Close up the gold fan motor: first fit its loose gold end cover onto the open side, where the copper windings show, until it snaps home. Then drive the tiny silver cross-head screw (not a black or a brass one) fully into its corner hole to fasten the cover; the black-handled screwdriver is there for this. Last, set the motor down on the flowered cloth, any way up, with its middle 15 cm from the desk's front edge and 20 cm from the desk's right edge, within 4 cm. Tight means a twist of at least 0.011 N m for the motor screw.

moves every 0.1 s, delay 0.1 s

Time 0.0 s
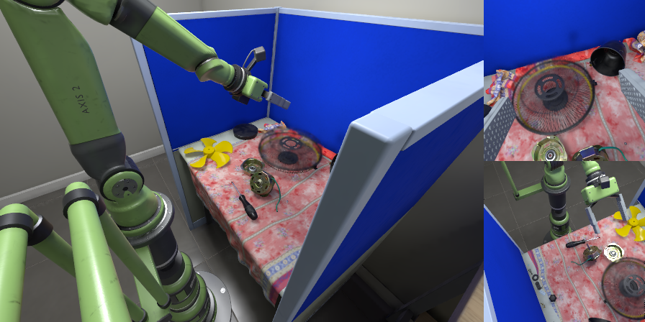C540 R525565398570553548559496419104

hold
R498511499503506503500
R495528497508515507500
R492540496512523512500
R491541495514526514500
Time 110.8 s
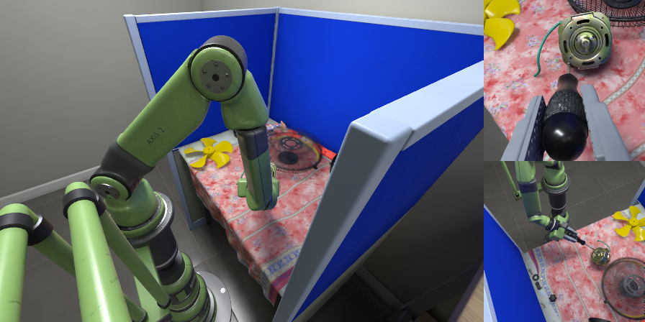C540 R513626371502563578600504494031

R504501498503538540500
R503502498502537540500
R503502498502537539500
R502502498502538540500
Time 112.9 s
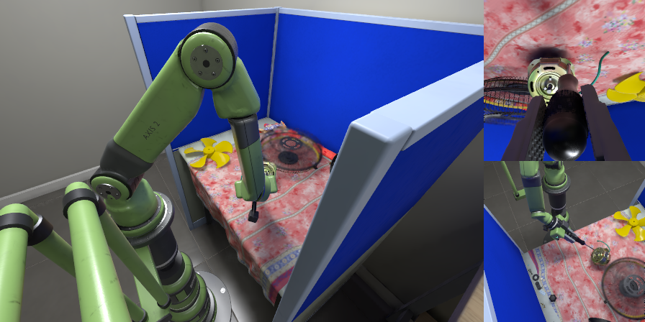C540 R513629367508573568402517493031

R503497499498471469500
R503498501497462460500
R503498502497461458500
R502497502497461458500
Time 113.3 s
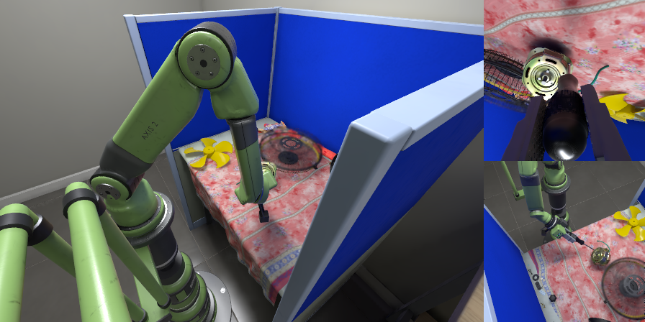C540 R514628367511571569419547464031

R502497502497460458500
R501497503497460458500
R500497503497460458500
R499496503497460458500
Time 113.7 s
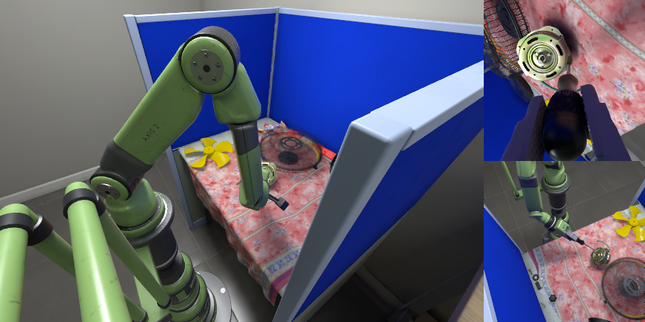C540 R515627368512567573484574435031

R499497502497460457500
R498497502498460457500
R497498502498460458500
R496498502497460458500
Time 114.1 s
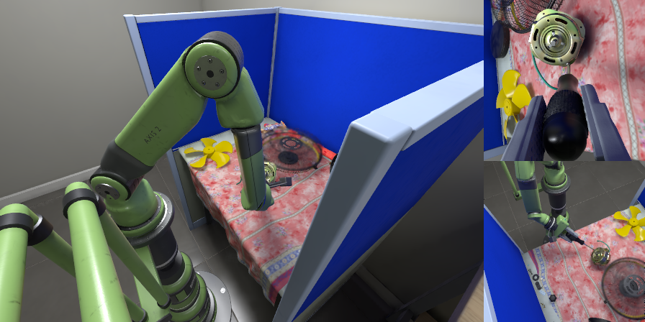C540 R515625369509563577558559444031

R496499502497461458500
R496499501497461458500
R496499501497460458500
R496500500497460458500
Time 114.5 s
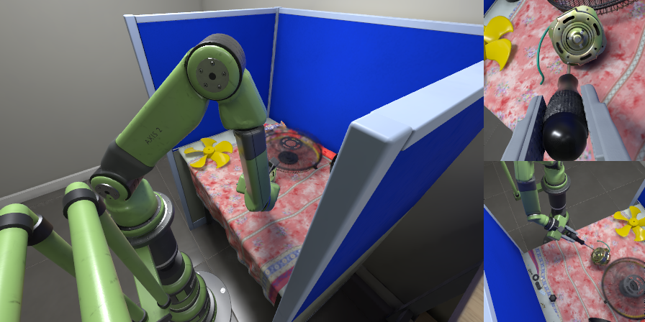C540 R513625369503563578598511487031

R496501499497461458500
R496502498498460457500
R497502498497460457500
R498502498497460458500
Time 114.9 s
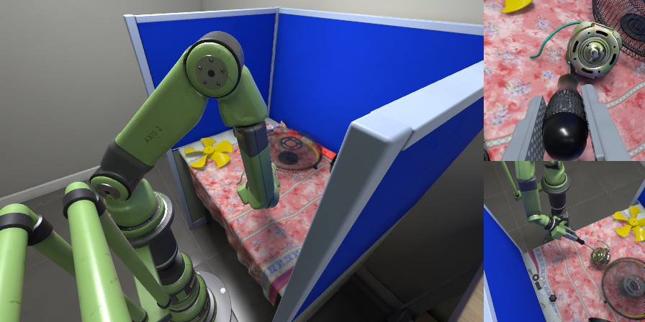C540 R511625369498565576582458538031

R498503498497461458500
R499503497497461458500
R499503497497460458500
R501502497497460458500
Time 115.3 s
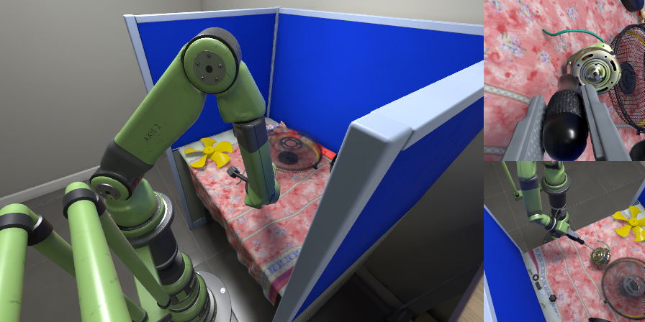C540 R511626368497569572518429568031

R501503497497461458500
R502503497497461458500
R503502498497460458500
R504502499497460457500
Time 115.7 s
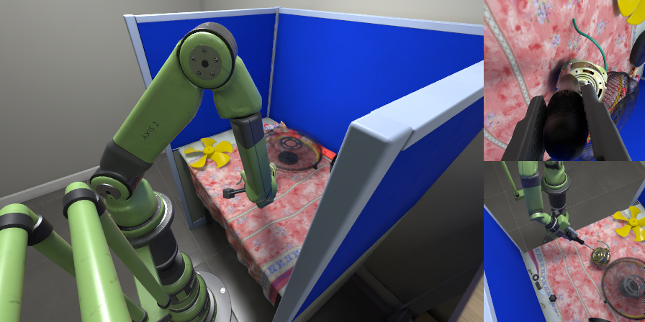C540 R511628367500573568444443560031

R503501499497462460500
R502501500498475474500
R501500500
hold
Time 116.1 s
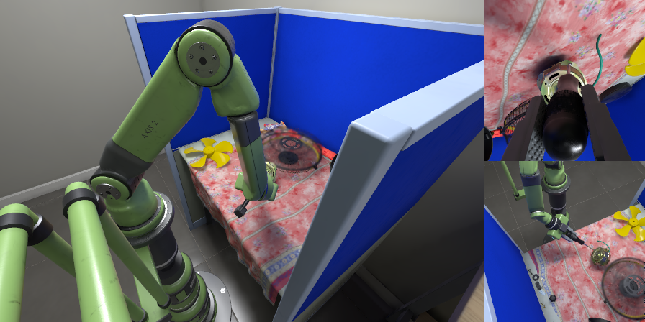C540 R512628367505574567404485524031

hold
R498501502500501499500
R497501503500503500500
R496501504501505503500
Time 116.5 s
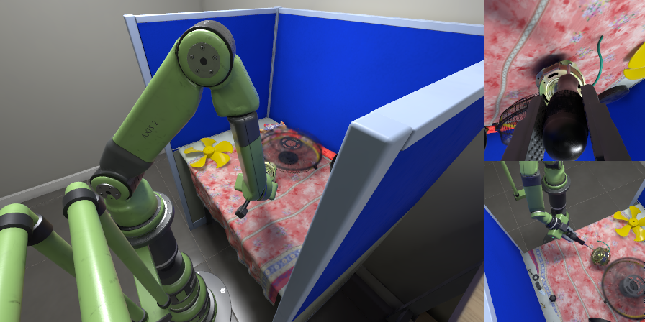C540 R512629367506574567404487523031

R498501502501508508500
R498501502502514515500
R498501501502520521500
R498500502502527529500
